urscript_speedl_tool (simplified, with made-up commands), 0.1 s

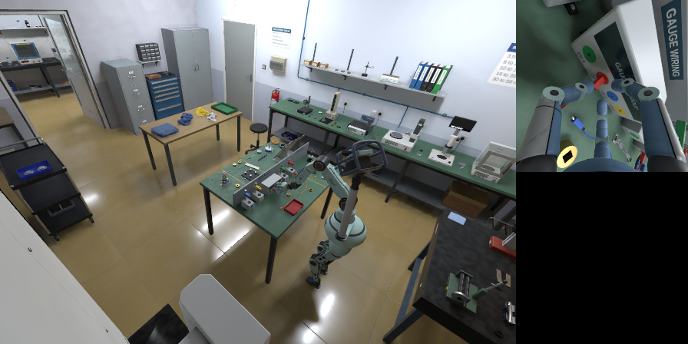R 262 1468 1669, -58 66 48, 27 -40 87, 30, tips 0 -22 146, 22 12 148, -19 11 146. Base. Camera 1551, 3 61 79, 100 -5 0

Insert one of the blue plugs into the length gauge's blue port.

speedl(in_tool([-0.040, 0.007, -0.086, 0.26, -0.32, -0.58]), a=5)
rq_move(203)
set_thumb([0.000, 0.000, 0.000])
set_index([0.000, 0.000, 0.000])
set_middle([0.000, 0.000, 0.000])
set_base([0.000, 0.000, 0.00])
